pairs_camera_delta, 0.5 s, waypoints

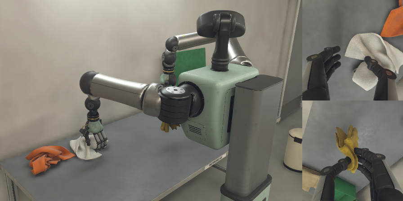R 91 -10 1651, -1 94 33, -99 -5 9, 8, tips 0 -11 143, 23 11 145, 0 15 147, -23 9 145. L -295 233 1549, -3 94 35, -83 -22 51, 61, tips 0 40 145, 23 -39 147, 0 -38 147, -23 -39 147. Base. Camera 814, 2 -94 -34

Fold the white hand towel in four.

R: position x=+0 y=+0 z=+0 rotation rx=+0.1 ry=+0.0 rz=+0.0 grip=-8 thumb thumb_x=+0 thumb_y=+10 thumb_z=-4 index index_x=+0 index_y=-5 index_z=-2 middle middle_x=+0 middle_y=-9 middle_z=-3 ring ring_x=+0 ring_y=-4 ring_z=-1 | L: position x=+1 y=+31 z=+18 rotation rx=+0.1 ry=+6.2 rz=+2.6 grip=-5 thumb thumb_x=+0 thumb_y=-2 thumb_z=+0 index index_x=+0 index_y=+3 index_z=+0 middle middle_x=+0 middle_y=+1 middle_z=+0 ring ring_x=+0 ring_y=+3 ring_z=+0 | base forward=+0 left=+0 turn_left=+0.0
